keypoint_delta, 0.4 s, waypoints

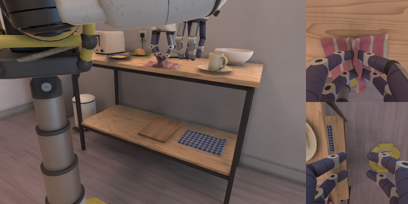R 183 120 970, 0 100 -1, -49 0 -87, 56, tips 30 -41 235, 29 41 234, -29 41 235, -29 -41 234. L 66 181 1293, 1 100 0, 90 -1 -44, 0, tips 29 9 234, 29 -17 234, -29 -4 233, -29 21 233. Camera 1140, 1 36 93, 100 -3 0

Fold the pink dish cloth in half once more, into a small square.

R500500500t500499500i500500500m500500500r500500500 L487429493501500504498500496t500478489i500533484m500528484r500471487
